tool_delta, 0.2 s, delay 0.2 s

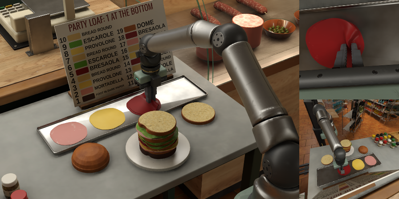R -5 1047 1489, 0 100 0, 85 0 53, 9. Camera 1070, -1 58 82, 100 1 0

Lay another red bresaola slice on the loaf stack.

R500500498500500500495
